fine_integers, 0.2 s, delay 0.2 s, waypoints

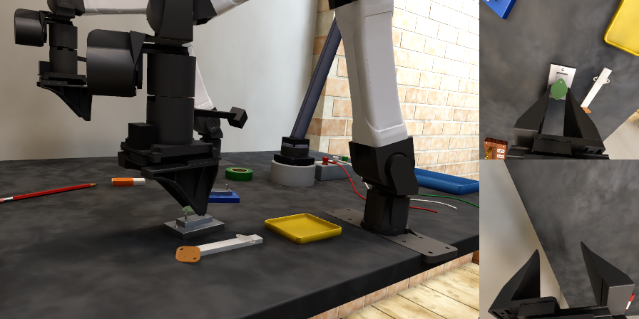R 397 -297 967, 0 -1 -100, -1 100 -1, 75. L 338 203 888, -3 -4 -100, -21 98 -3, 29. Camera 556 659 1040, -52 -84 -17, -85 52 7
39733,-29677,96743,208,-31403,230,7500,33771,20275,88794,3307,-30929,536,2864

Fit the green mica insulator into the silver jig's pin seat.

39733,-29673,96743,211,-31403,230,7500,33757,20320,88130,3320,-30884,599,2823
